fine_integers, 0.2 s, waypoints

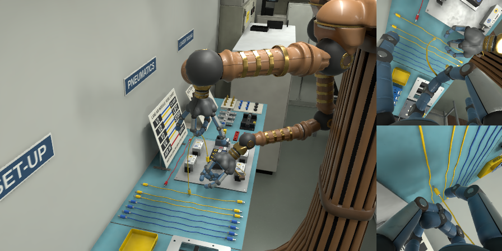R 515 69 81, 61 42 -67, 56 37 74, 0, tips 0 20 144, 30 0 179, 0 -23 111, -30 0 179. L 539 116 357, 0 0 -100, -29 -96 0, 0, tips 0 7 164, 115 0 177, 0 -7 163, -116 0 177. Base. Camera 252 1447 1071, 22 -87 -44, -97 -26 2
51451,6910,8065,12090,22709,10205,0,0,2000,14433,2988,8,17902,-3,-2308,11089,-2989,-5,17902,53938,11632,35747,-31060,4560,9,0,0,741,16379,11548,0,17701,-15,-676,16343,-11586,-1,17698,0,0,0

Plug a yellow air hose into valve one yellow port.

54224,7393,6172,12427,22931,10295,0,0,3402,12226,3014,8,17884,-4,-2532,11436,-3015,-5,17883,54587,10913,35833,-31060,4561,22,20,0,-1338,14338,11576,0,17656,0,2334,13131,-11580,-1,17704,-14,-2,0
